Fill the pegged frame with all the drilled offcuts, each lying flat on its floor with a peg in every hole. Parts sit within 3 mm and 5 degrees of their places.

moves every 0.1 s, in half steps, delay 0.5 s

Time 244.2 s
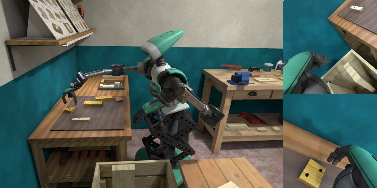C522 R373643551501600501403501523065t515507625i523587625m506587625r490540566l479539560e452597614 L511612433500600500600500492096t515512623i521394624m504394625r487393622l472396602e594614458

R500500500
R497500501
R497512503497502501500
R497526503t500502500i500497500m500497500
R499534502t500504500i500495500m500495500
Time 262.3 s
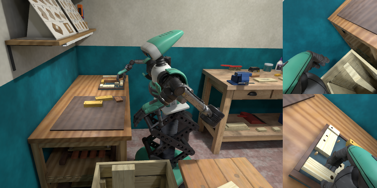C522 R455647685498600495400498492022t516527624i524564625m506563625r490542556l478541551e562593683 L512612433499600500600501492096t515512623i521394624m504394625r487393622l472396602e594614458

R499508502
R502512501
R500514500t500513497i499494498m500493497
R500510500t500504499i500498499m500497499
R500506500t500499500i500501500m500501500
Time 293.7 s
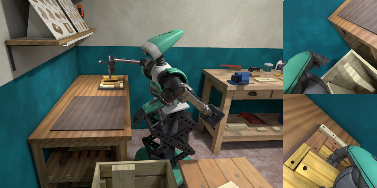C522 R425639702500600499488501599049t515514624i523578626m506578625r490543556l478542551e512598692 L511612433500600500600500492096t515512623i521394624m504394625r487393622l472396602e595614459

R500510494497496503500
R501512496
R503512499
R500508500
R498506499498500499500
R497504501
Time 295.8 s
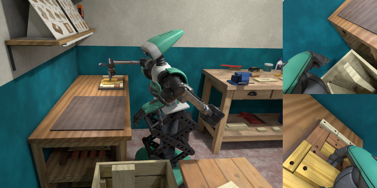C522 R424646703499600498491502600049t515514624i523578626m506578625r490543556l478542551e512598692 L512612433499600500600501492096t515512623i521394624m504394625r487393622l472396602e595614459

Rt500498500i500502500m500503500
R500500500t500495500i500505500m500507500r500499501l500499501
Rt500497500m500507500r500499502
Rm500506500r500498506l500499504
Rm501504500r500499504l501499504
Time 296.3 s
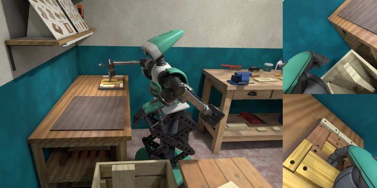C522 R424647703499600498491502600053t515512625i523580626m506579625r490543556l478542551e512598692 L512612433499600500600501492096t515512623i521394624m504394625r487393622l472396602e595614459

Rl501499506
Rr500498503
Rr500498503l500499504
Rm500499500r500499503l500500502
hold
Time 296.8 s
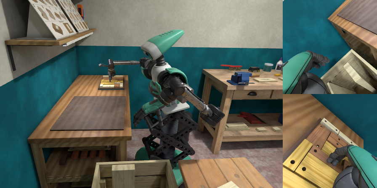C522 R424647703499600498491502600062t515508625i523585626m506586625r490541559l478541552e512598692 L512612433499600500600501492096t515512623i521394624m504394625r487393622l472396602e595614459

Rr500501501
Rm500498501r500501501
Rr500501501
hold
Rm499498500
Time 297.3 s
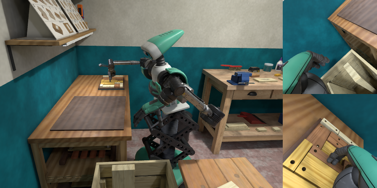C522 R424647703499600498491502600064t515508625i523585626m507588625r490539565l478539559e512598692 L512612433499600500600501492096t515512623i521394624m504394625r487393622l472396602e595614459

R500494500
R501482503500500500500
R509464518
R521452545503500499500
R535446574t500494500i500507500m501507500
R543448594t500489500i500512500m501512500
R549452602t500484499i500513500m500516499
R549454607t500486498i500511499m500515499
R551458607i500508499
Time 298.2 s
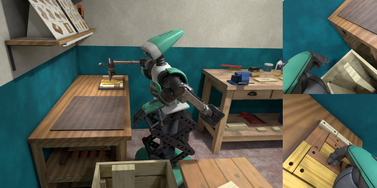C522 R425644704499600498491502600062t515508625i523585626m506585626r490540566l478539560e512599692 L511612433500600500600500492096t515512623i521394624m504394625r487393622l472396602e595614459

R551462609i500506499m500504500
R551466609503502499500
R551466609e500500500
R550468605e494500500
R545472599
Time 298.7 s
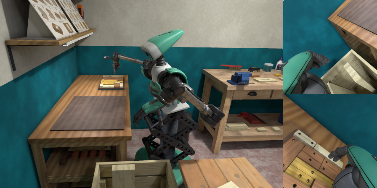C522 R435631726499600499490501600095t515492624i524600626m506602625r490540566l478539560e521603692 L512612433499600500600501492096t515512623i521394624m504394625r487393622l472396602e595614459

R536478581
R524484556
R513490532
hold
hold
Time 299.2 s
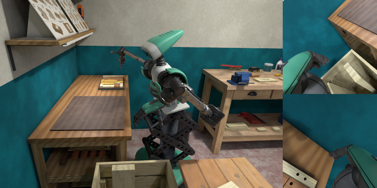C522 R448623753500600499491501600096t515488623i523604625m506606625r490540566l478539560e522603693 L512612433500600500600501492096t515512623i521394624m504394625r487393622l472396602e595614458

hold
R500500500
hold
hold
hold
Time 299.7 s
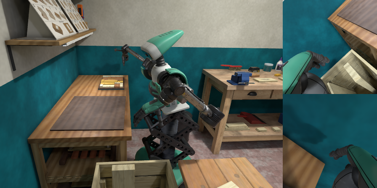C522 R455620766500600499491501600096t515488623i523604625m506606625r490540566l478539560e520600693 L512612433499600500600501492096t515512623i521394624m504394625r487393622l472396602e594614458

hold
hold
hold
hold
hold
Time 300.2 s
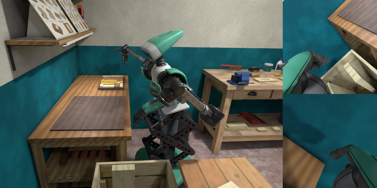C522 R455620766500600500491500600096t515488623i523604625m506606625r490540566l478539560e520600693 L512612433499600500600501492096t515512623i521394624m504394625r487393622l472396602e594614458

hold
hold
hold
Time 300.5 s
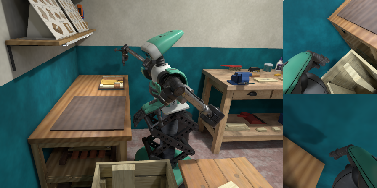C522 R454620766500600500491500600096t515488623i523604625m506606625r490540566l478539560e520600693 L512612433499600500600501492096t515512623i521394624m504394625r487393622l472396602e594614458

hold
hold
hold
hold
hold
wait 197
done
